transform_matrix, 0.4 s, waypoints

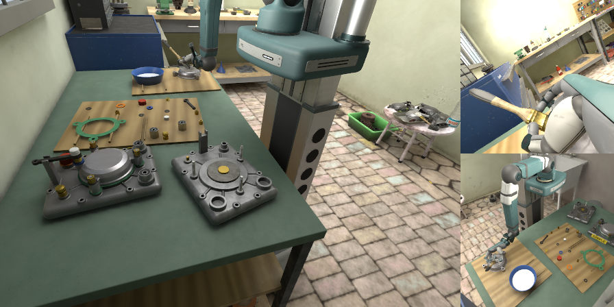R 150 -628 880, 65 -70 -30, -72 -69 3, 11, tips 17 28 107, 17 63 109, 6 45 62. Base. Camera 558 629 1251, -41 -69 -59, -88 47 6
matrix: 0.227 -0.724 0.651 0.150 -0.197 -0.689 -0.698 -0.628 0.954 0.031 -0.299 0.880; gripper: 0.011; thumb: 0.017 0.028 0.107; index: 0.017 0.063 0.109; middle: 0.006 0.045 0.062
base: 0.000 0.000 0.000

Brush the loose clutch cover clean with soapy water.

matrix: 0.224 -0.736 0.639 0.140 -0.201 -0.676 -0.709 -0.612 0.954 0.031 -0.299 0.880; gripper: 0.000; thumb: 0.017 0.039 0.101; index: 0.021 0.047 0.100
base: 0.000 0.000 0.001
